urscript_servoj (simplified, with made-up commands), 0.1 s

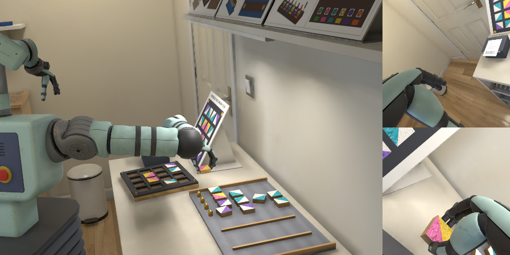R joints 31 80 -32 105 74 -101 123, 474 -489 75, 0 -1 -100, 52 -85 1, 35, tips 13 16 104, 18 63 105, 3 64 105. L joints 146 59 -97 118 126 -88 113, 402 54 379, -1 0 -100, -100 0 1, 81, tips 13 10 103, 18 -89 104, 3 -90 105. Torso joints 255. Base. Camera -1067 -868 717, 92 25 -29, 24 -97 -8
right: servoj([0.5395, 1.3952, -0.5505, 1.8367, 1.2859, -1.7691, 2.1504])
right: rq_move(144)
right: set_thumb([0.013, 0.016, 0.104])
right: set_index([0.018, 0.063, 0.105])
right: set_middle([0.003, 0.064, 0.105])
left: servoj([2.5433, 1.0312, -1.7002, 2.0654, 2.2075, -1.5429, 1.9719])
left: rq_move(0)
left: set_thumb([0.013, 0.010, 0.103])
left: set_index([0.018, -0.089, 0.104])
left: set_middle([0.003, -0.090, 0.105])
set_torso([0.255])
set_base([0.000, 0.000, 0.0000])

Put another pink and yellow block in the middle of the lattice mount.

right: servoj([0.6322, 1.2903, -0.6231, 1.9315, 1.3405, -1.9817, 2.3452])
right: rq_move(190)
right: set_thumb([0.014, 0.029, 0.102])
right: set_index([0.017, 0.054, 0.103])
right: set_middle([0.003, 0.059, 0.104])
set_base([0.000, 0.000, 0.0003])
